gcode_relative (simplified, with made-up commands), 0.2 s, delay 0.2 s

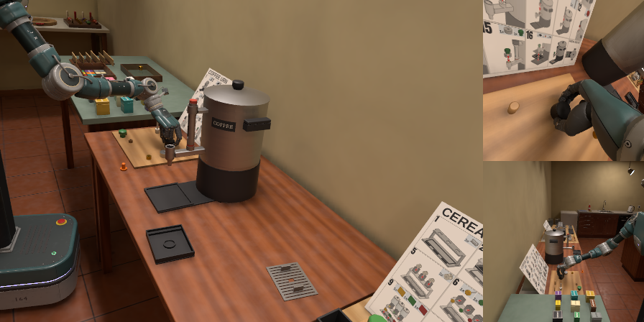R 602 -124 34, 0 0 -100, 76 -65 0, 33, tips 15 23 124, 23 71 125, 6 72 125, -10 40 64, -21 39 58. Base. Camera 448 -1479 656, 29 85 -45, 96 -27 12

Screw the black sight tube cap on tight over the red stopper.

G91 G1 X0.1 Y-2.5 Z20.3 A0.0 B0.0 C0.0 S17.6
M100 (thumb) -0.1 1.7 -0.1
M100 (ring) 0.0 -0.1 -1.4
M100 (little) 0.6 0.1 -1.5
